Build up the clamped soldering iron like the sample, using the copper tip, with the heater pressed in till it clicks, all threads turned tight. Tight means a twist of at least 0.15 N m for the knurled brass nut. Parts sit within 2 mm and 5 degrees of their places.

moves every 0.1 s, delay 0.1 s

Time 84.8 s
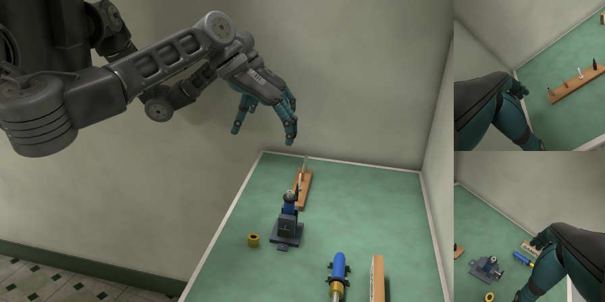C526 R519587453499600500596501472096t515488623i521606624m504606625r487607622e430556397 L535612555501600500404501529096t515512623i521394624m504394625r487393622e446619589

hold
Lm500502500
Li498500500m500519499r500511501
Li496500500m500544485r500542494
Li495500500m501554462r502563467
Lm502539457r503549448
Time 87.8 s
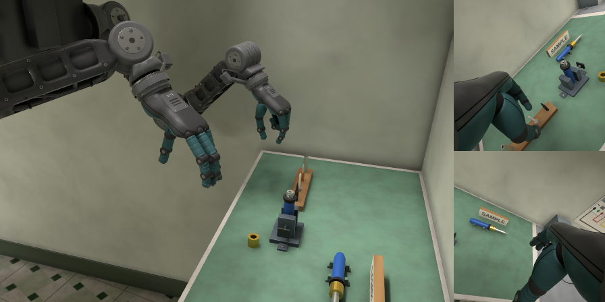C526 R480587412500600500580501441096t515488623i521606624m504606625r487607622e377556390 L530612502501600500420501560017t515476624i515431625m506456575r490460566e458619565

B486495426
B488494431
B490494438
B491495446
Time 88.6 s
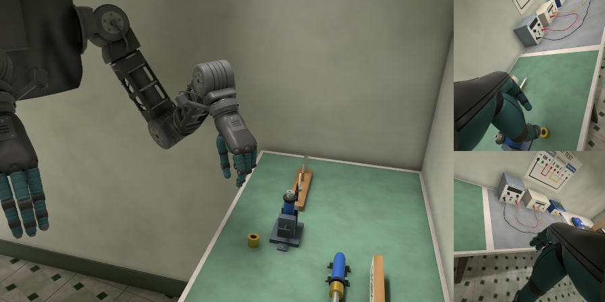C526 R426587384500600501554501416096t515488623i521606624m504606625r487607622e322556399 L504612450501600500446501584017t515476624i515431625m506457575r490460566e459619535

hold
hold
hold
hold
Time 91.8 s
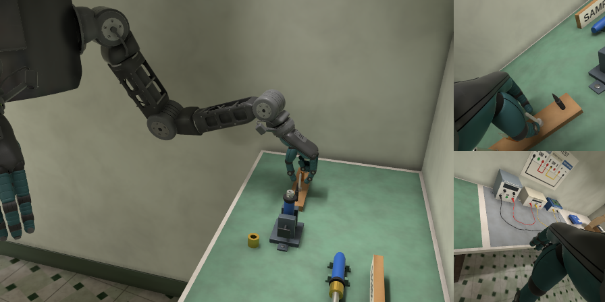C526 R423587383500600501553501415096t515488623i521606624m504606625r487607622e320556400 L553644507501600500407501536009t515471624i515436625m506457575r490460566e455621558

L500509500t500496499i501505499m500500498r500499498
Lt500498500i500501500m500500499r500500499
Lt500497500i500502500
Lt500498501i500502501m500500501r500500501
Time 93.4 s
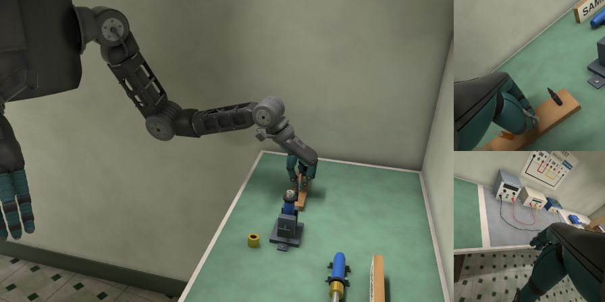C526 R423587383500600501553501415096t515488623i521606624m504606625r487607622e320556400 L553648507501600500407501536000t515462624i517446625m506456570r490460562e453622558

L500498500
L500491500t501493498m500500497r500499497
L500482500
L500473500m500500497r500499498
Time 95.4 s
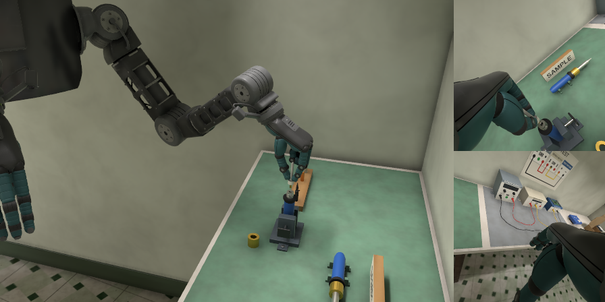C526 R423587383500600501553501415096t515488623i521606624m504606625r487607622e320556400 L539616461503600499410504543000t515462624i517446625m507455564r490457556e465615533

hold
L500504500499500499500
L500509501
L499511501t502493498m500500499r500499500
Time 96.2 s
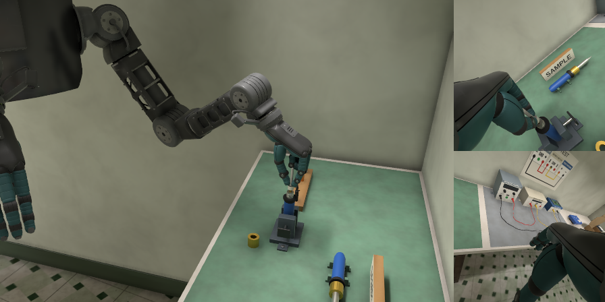C526 R424587383500600501553501415096t515488623i521606624m504606625r487607622e320556400 L539620461505600498410505543000t515462624i517446625m507455563r490457555e463616534

L496512502
L495514502500500501500
L495515503
L495514503
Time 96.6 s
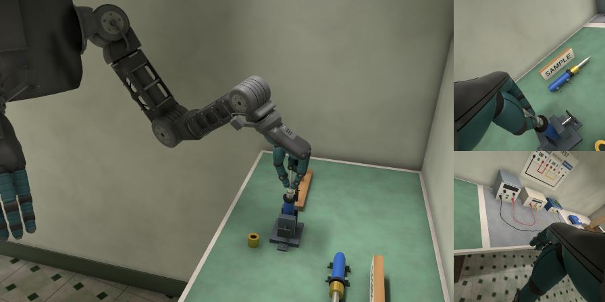C526 R424587383500600501553501415096t515488623i521606624m504606625r487607622e320556400 L538622462505600496410506543000t515462624i517446625m507455563r490457555e462617535

hold
hold
L496511502
L498507501
L500503500
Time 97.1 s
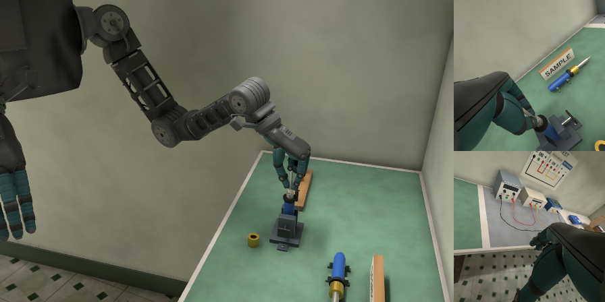C526 R424587383500600501553501415096t515488623i521606624m504606625r487607622e320556400 L538622462506600496410507543000t515462624i517446625m507455563r490457555e462618536

L500499500
L501497500
L501497500
hold
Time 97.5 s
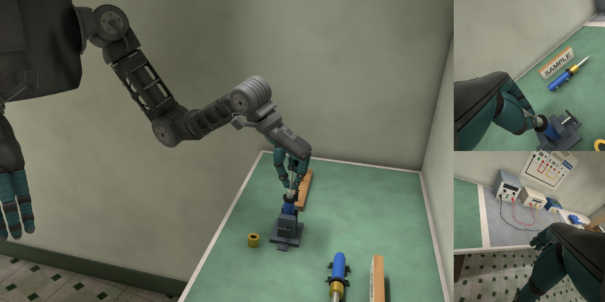C526 R423587383500600501553501415096t515488623i521606624m504606625r487607622e320556400 L539621462504600497410505543000t515462624i517446625m507455563r490457555e463617535

hold
Lt500495498i501505498
Lt500506502i500491502m500504509r500501501
Lt500524503i501474503m498494538r500502503
Lt499535502i503460501m498461558r500501505
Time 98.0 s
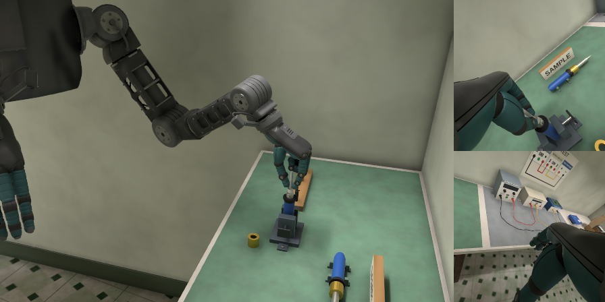C526 R423587383500600501553501415096t515488623i521606624m504606625r487607622e320556400 L539621462504600497410505543001t515466625i517440627m507459570r490457556e463617535

Lt501537499i505466499m498440548r500500507
Lt501525497i506479497m501453521r500501506
Lt500516496i504487497m503478502r500501505
Lm502488499r500501503
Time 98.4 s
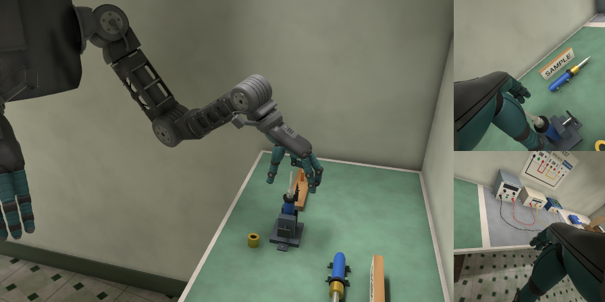C526 R423587383500600501553501415096t515488623i521606624m504606625r487607622e320556400 L539621462504600497410505543090t516506625i523400626m505403626r490459564e463617535

hold
hold
hold
hold
L500490500t500496501i500502501m500502500
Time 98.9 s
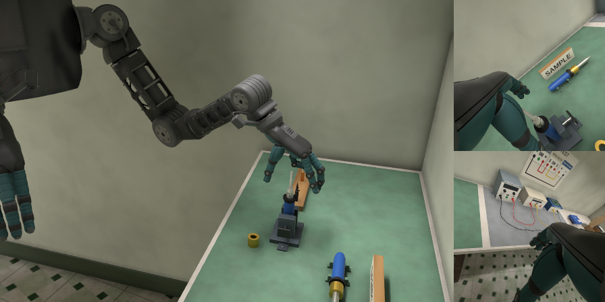C526 R423587383500600501553501415096t515488623i521606624m504606625r487607622e320556400 L539621462504600497410505543096t515512623i524394624m507394625r490459566e463617535

L500479501t500483502i500512501m500512500
L503471509500499500500i500511501m500512500
L507471520t500487500i500511500m500512500
L511488534501498501500t500490500i500511500m500512500
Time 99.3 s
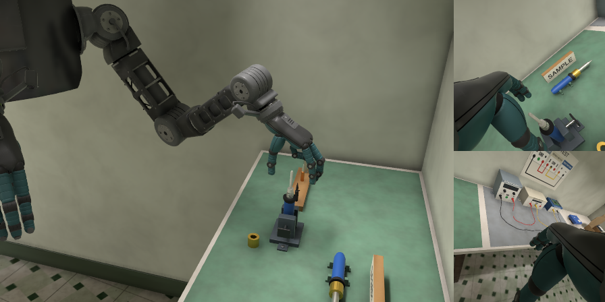C526 R423587383500600501553501415096t515488623i521606624m504606625r487607622e320556400 L539613463504600497409505542079t515499625i523405626m507404625r490459566e465615533

L513508544501497501500t500488500i500511500m500512500
L513519549501497501500t500487500i500511500m500512500
L514520549500497501500t500489500i500511500m500512500
L515519548500496501500t500491500i500512500m500512500
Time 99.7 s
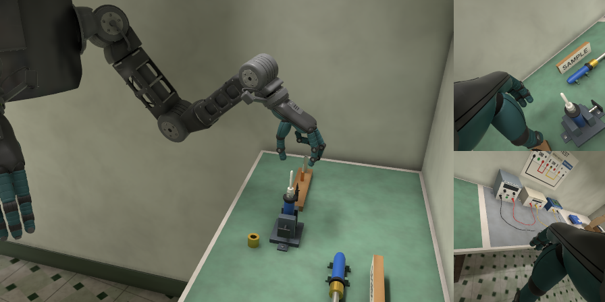C526 R423587383500600501553501415096t515488623i521606624m504606625r487607622e320556400 L544613480503600498408504539051t515484625i523418626m506419625r490459566e465616543

L515519549501496501500t501499500i500502500m500502500
L514519549501497501500t501493498i500504499m500504499r500500498
L514519548501497501500t500499500m500502500r500501500
L514520546501497500500t500496499i500505499m500504499r500500499
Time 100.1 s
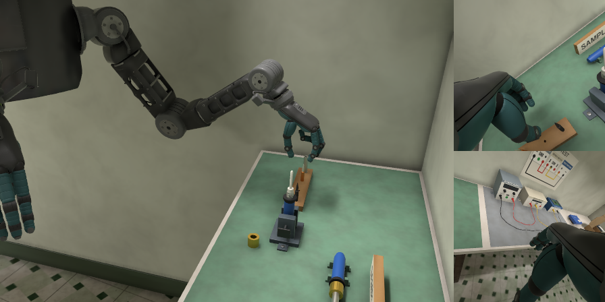C526 R423587383500600501553501415096t515488623i521606624m504606625r487607622e320556400 L551622501502600499406502534035t515477624i523427625m506427625r490459566e461618554

L512521542501497500500t500501500i500502500m500501500r500500501
L509521531t500498500m500501500r499500500
L505518519t500502501i500498501m500499501r500500501
L503511509t500497500i500501500m500501500r500500499
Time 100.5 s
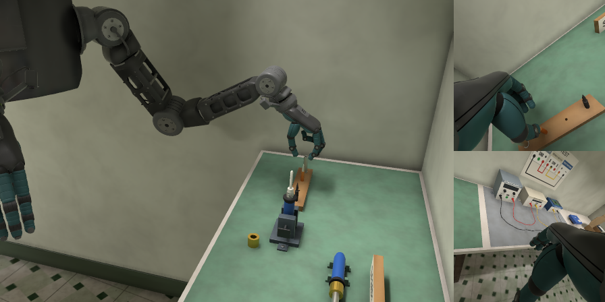C526 R423587383500600501553501415096t515488623i521606624m504606625r487607622e320556400 L556630518501600500405501531029t515474624i523431625m506431625r490460566e458619561

Lt500501500i500501500m500501500r500500501
Li500501500m500501500
Lr500500501
L499502500t500496500i500504500m500505500
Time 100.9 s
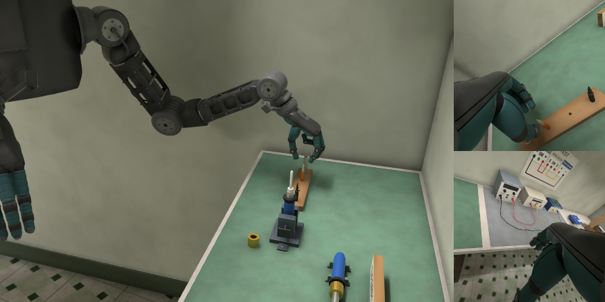C526 R423587383500600501553501415096t515488623i521606624m504606625r487607622e320556400 L557633521502600500405501531029t515475624i523431625m506431625r490460566e457619562

L499509500
L500517500t500496500i500505500m500505500
L500522499t500496500i500504500m500503500
L500522499t500497499i500501499m500502499r500500499
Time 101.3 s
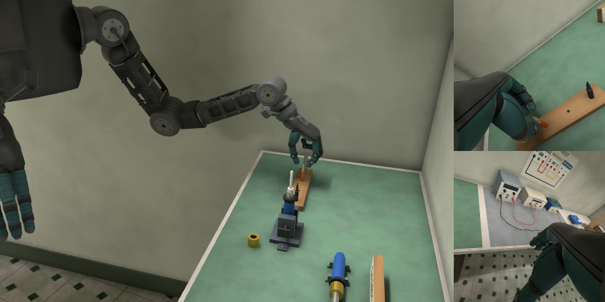C526 R423587383500600501553501415096t515488623i521606624m504606625r487607622e320556400 L557638521501600500405501531019t515471624i523436625m506437625r490460567e455620562

L500519500499499500500t500498500i500501500m500501500
L500515501t500498500i500502500m500502500
L500508500500500500500t500494499i500504500m500504499r500500497
Lt500499500i501500500m500501500r500500501
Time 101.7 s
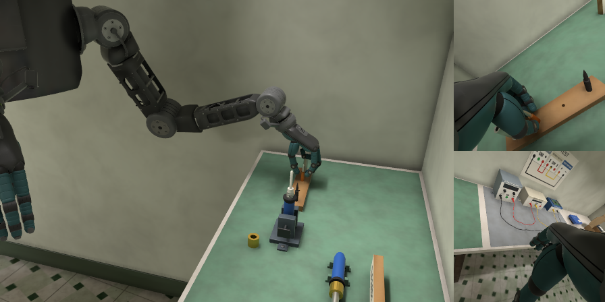C526 R423587383500600501553501415096t515488623i521606624m504606625r487607622e320556400 L557645521501600499405501530013t515467624i523439625m506439625r490460565e453622562

L500500500t500502501i500499501m500498501r500500501
Lt499499501i500504501m500503501
Lt500497500i500505500
Lt500495500i500507499m500506500
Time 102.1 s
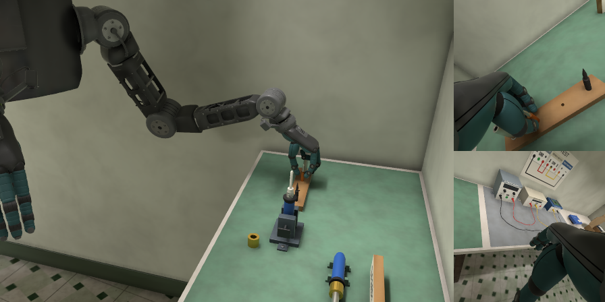C526 R423587383500600501553501415096t515488623i521606624m504606625r487607622e320556400 L557646521501600500405501530007t515465624i524442626m506442626r490460566e453622562

Lt500495500i500507500m500506500
Lt500498500m500506500
Lt500497499i499501499m500502499
Lt501492497i499502497m499503497r500500498
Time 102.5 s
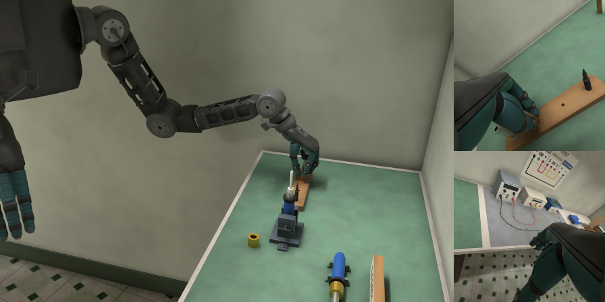C526 R423587383500600501553501415096t515488623i521606624m504606625r487607622e320556400 L557645521501600500405501530002t515464625i524447627m507446627r490460566e453622562

Lt501490497i499502498r500500497
Li499503498r500500497
Li499505499m500504499r500500497
Lt500493498m500505498r500500497
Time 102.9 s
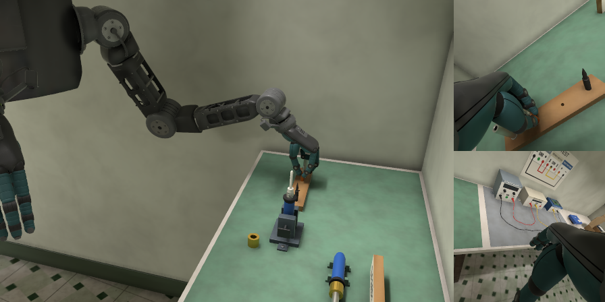C526 R423587383500600501553501415096t515488623i521606624m504606625r487607622e320556400 L557646521501600500405501530000t516461624i524445625m506446625r490460563e453622562

Lr500500497
hold
L500498500m500504498r500499497
L500490500
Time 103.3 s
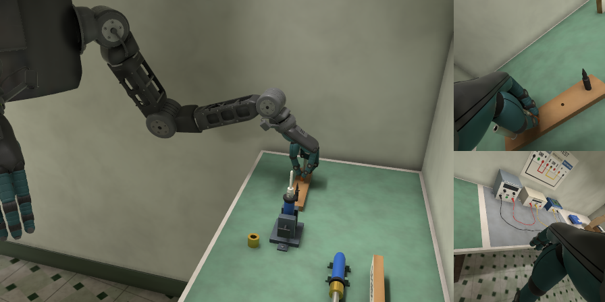C526 R423587383500600501553501415096t515488623i521606624m504606625r487607622e320556400 L557646521501600500405501530000t516461624i524446626m506447625r490460559e453622562

L500480500
L501468500t499492497r500499499
L500459499
L499452495
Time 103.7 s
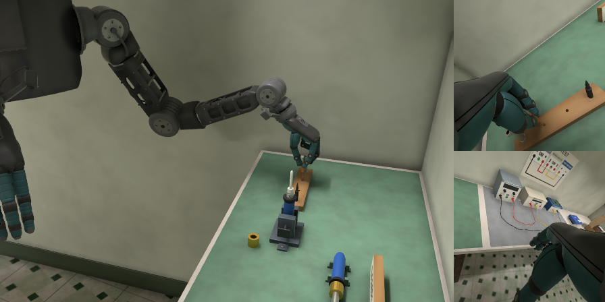C526 R423587383500600501553501415096t515488623i521606624m504606625r487607622e320556400 L556635521501600500405501530000t515461624i524446626m506446625r490458557e455620562

L497451488i498505498r500499499
L493458475500502500500
L489468462500503500500
L486477454500503500500
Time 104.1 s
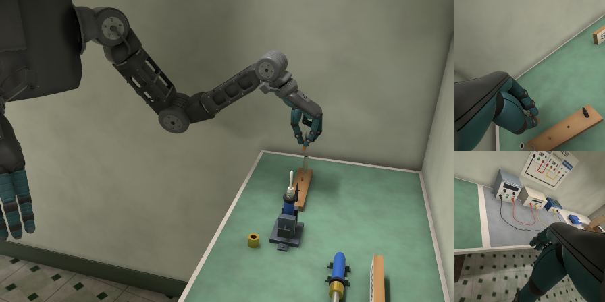C526 R423587383500600501553501415096t515488623i521606624m504606625r487607622e320556400 L554616513502600500405502532000t515461624i524447625m506446625r490457556e463617560

L485481451500503500500
L485482451499504499500
L485483451499504499500
L485484450499503500500
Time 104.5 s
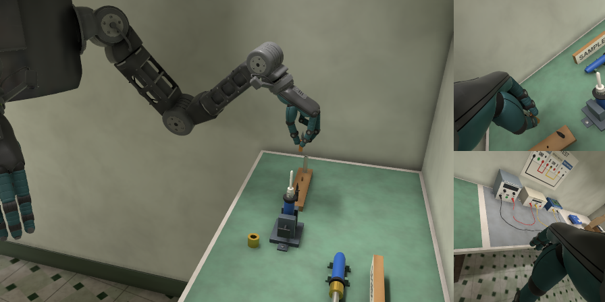C526 R423587383500600501553501415096t515488623i521606624m504606625r487607622e320556400 L547607490503600499407503537000t515461624i524447625m506446625r490457556e469614548

L485484450499503500500
L485488451500503499500
L486494454500503499500
L488500463
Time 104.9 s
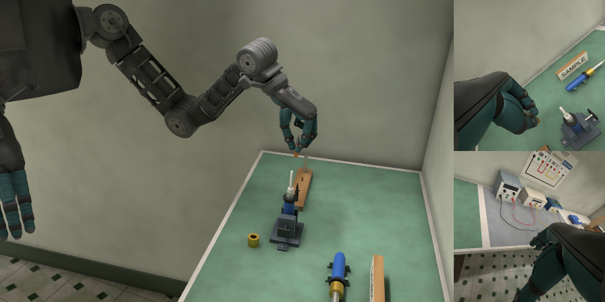C526 R423587383500600501553501415096t515488623i521606624m504606625r487607622e320556400 L541603471503600499409503541000t515461624i524447625m506446625r490457556e471611538

L492502473499502500500
L496503486
L499501496
hold
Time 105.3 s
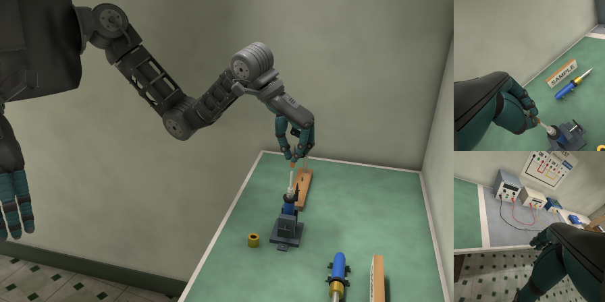C526 R423587383500600501553501415096t515488623i521606624m504606625r487607622e320556400 L538603461503600498410504542000t515461624i524447625m506446625r490457556e471610532

hold
L499503500499500499500
L499507501498500498500
L499510501499500498500
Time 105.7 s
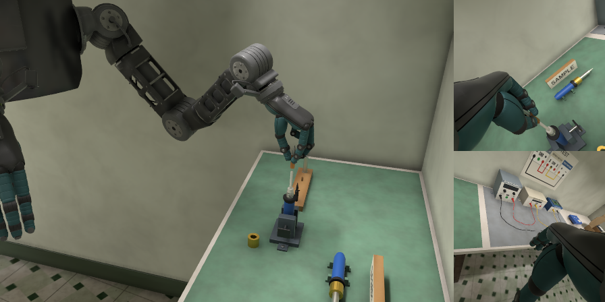C526 R423587383500600501553501415096t515488623i521606624m504606625r487607622e320556400 L538604461504600497410505542000t515461624i524447625m506446625r490457556e471610532

L499511501
L500513500
L501515500
L500514500
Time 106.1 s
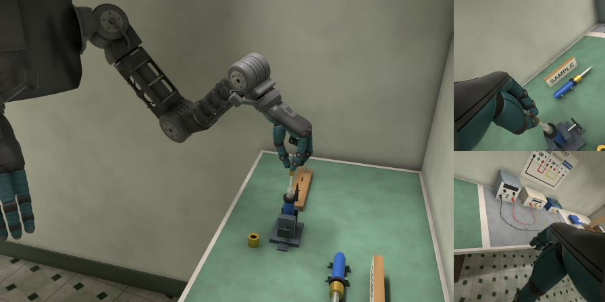C526 R423587383500600501553501415096t515488623i521606624m504606625r487607622e320556400 L538609462506600496410507543000t515461624i524447625m506446625r490457556e468613534

L500509500t500494498i499504498m500503499
L500505500t500498500i500501500m500501500
Lt500501500i500499500m500499500
Lt500503500i500497500m500497500
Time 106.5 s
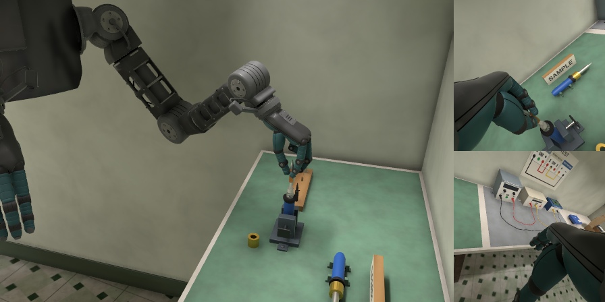C526 R423587383500600501553501415096t515488623i521606624m504606625r487607622e320556400 L538613462506600496410507542001t515462624i524446626m506446626r490457556e467614536

Lt500505500i500495500m500495500
Lt500505500i500493500m500493500r500502504
Lt500502500r500501505
Li500498500m500498500r500501506
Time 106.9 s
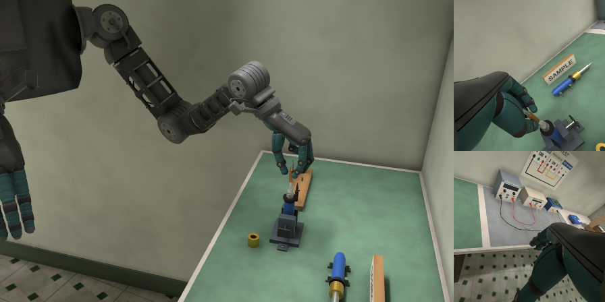C526 R423587383500600501553501415096t515488623i521606624m504606625r487607622e320556400 L538613462506600496410507542014t515467624i524439626m506439626r490459559e467614536

L500498500t500505500i500495500m500495500r500501506
L500491500t500509500i500492500m500492500
L501481501r500501503
L503473508500499500500t500504500
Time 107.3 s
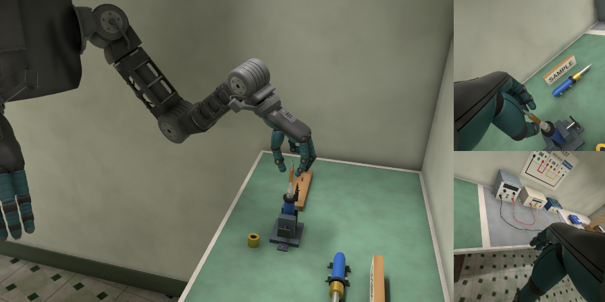C526 R423587383500600501553501415096t515488623i521606624m504606625r487607622e320556400 L538610462505600496410506542026t515473624i524433626m506432626r490460565e467614535

L506472518i500499500
L509489530500498501500
L512508540501497501500
L513519545501497501500
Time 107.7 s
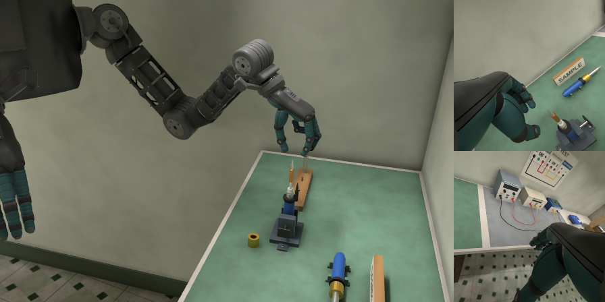C526 R424587383500600501553501415096t515488623i521606624m504606625r487607622e320556400 L541603471505600496409506540030t515476624i524431626m506430626r490460566e471611537

L514520545500497501500
L515519544501496501500
L515519544501496501500
L514519544501497501500
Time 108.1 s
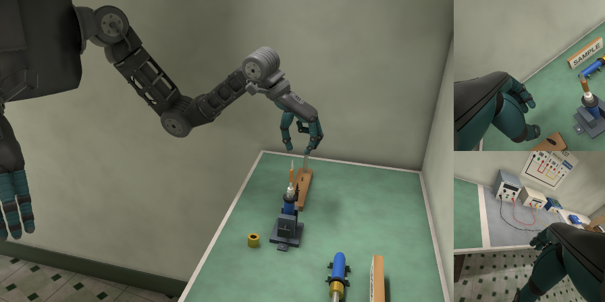C526 R423587383500600501553501415096t515488623i521606624m504606625r487607622e320556400 L547611490504600498407504536030t515476624i524431626m506430626r490460566e467615548

L513519545501497501500
L514519545501497501500
L514519544500496501500
L514519544500496501500
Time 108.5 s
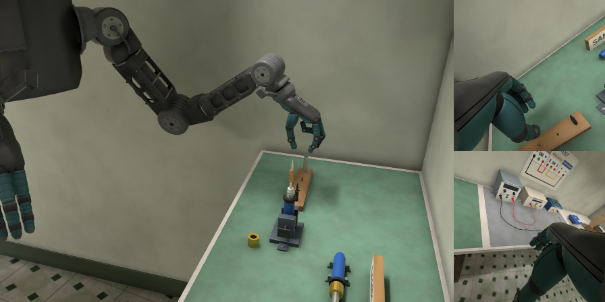C526 R423587383500600501553501415096t515488623i521606624m504606625r487607622e320556400 L553619510502600499405503531030t515476624i524431626m506430626r490460566e463617558

L514520544501497500500
L513520541501497500500
L511521537
L508521527500498500500
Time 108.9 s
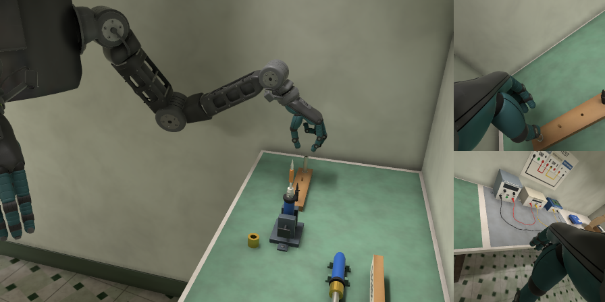C526 R423587383500600501553501415096t515488623i521606624m504606625r487607622e320556400 L559628528502600499404502527030t515476624i524431626m506430626r490460566e459617565

L505518517
L503510507
L501503502
hold
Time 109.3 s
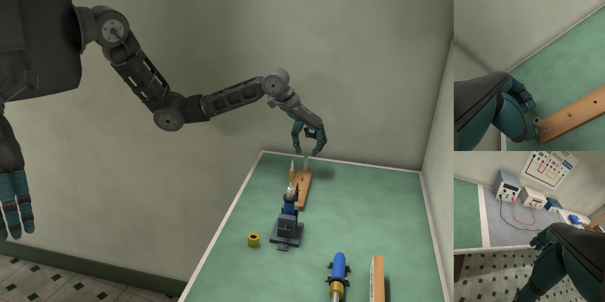C526 R423587383500600501553501415096t515488623i521606624m504606625r487607622e320556400 L561634534502600499403502526030t515476624i524431626m506430626r490460566e457618567

hold
L500507500501500501500t500495500i500506500m500506500
L500514500
L500516500t500498500i500501500m500501500
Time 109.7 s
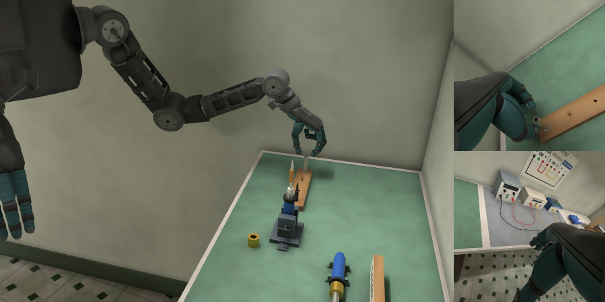C526 R423587383500600501553501415096t515488623i521606624m504606625r487607622e320556400 L561636534501600500403501526025t515473624i524434626m506434626r490460566e457618567

L499514500t501494499i499503499m500503499r500500499
L499509500t500501500i500501500m500501500r500500501
Lt500497499i500503499m500503499r500500499
Lt500494498i500504499m500504498r500500497
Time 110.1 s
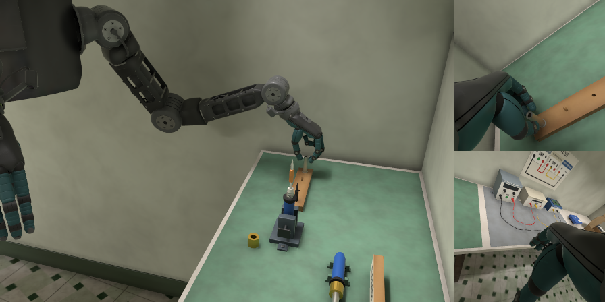C526 R423587383500600501553501415096t515488623i521606624m504606625r487607622e320556400 L561641534501600500403501526019t515470624i524437625m506436625r490460566e455619567

Lt500497500i500504500m500505500r500499500
Lt500499501m500503501r500500502
Lt500500502i500503501m500503501r500500502
Lt500498500i500504500m500504500
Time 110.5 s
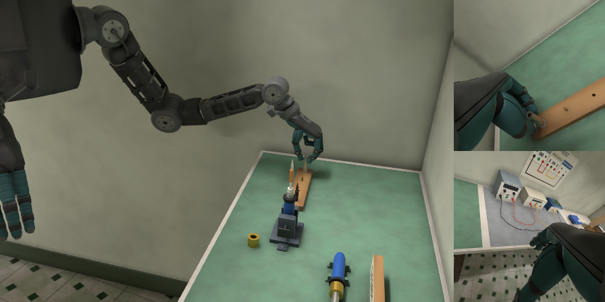C526 R423587383500600501553501415096t515488623i521606624m504606625r487607622e320556400 L561641534501600500403501526011t515467624i524441625m506441625r490460566e455619567

Lt500495500i500505500m500505500
Lt500499500i500505500m500505500
Lt500497499i500501499m500501499
Lt501492497i499502498m500502498r500500498
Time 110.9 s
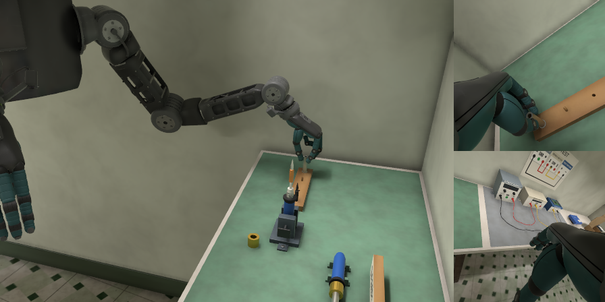C526 R423587383500600501553501415096t515488623i521606624m504606625r487607622e320556400 L561640534501600500403501526007t515466625i524445626m506445626r490460566e455619567

Lt501489497r500500497
Li499504499m500504498r500500497
Lt500493498r500500497
Lr500500497
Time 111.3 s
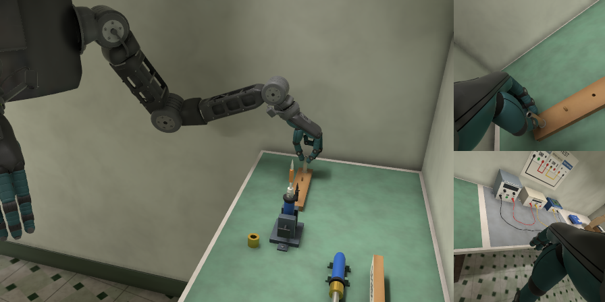C526 R423587383500600501553501415096t515488623i521606624m504606625r487607622e320556400 L561641534501600500403501526005t515464624i524443625m506444625r490460563e455619567

Li499505498r500500497
L500498500
L500491500r500499497
L501481500
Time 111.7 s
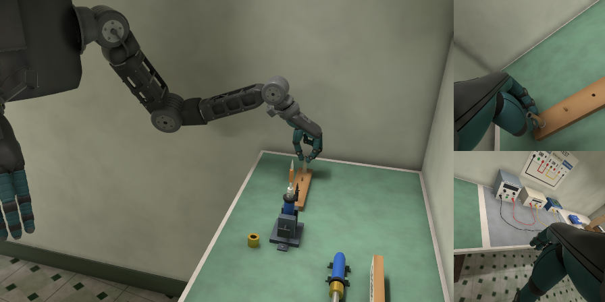C526 R423587383500600501553501415096t515488623i521606624m504606625r487607622e320556400 L561640534501600500403501526005t515465624i524444625m506444625r490460559e455619567

L501470499
L501461499t501492497i499503499r500499498
L500453499
L499450497
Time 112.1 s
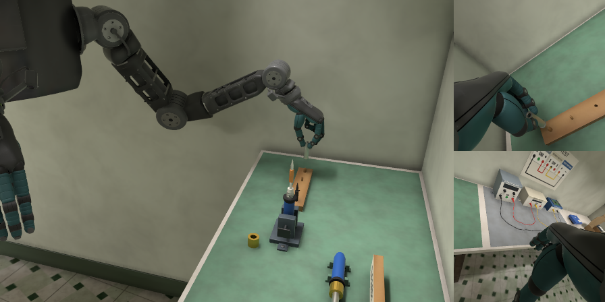C526 R423587383500600501553501415096t515488623i521606624m504606625r487607622e320556400 L561626534501600500403501526005t515464624i524444625m506444625r490458556e459617568

L497451488500501500500
L494455477500502500500
L490466466500503500500
L487476458499503500500
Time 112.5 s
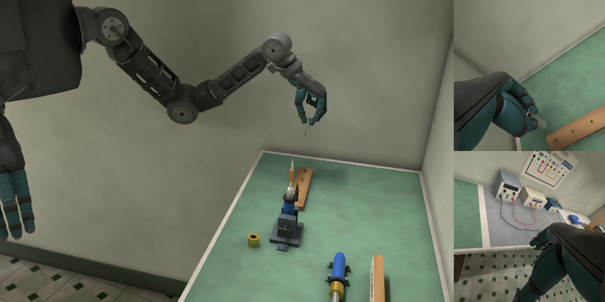C526 R423587383500600501553501415096t515488623i521606624m504606625r487607622e320556400 L559606527502600500404501527005t515464624i524444625m506444625r490458556e468611566

L485483453499503500500
L485485451500504500500
L485486451500504500500
L485487452499504499500
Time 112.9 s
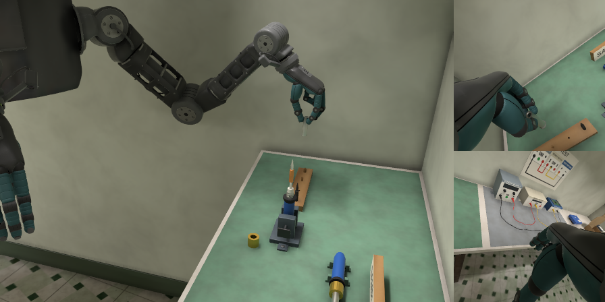C526 R423587383500600501553501415096t515488623i521606624m504606625r487607622e320556400 L552599507502600500405502533005t515464624i524444625m506444625r490458556e473609559

L485487451499504499500
L485488451500504500500
L486487451500503500500
L485488451499503500500
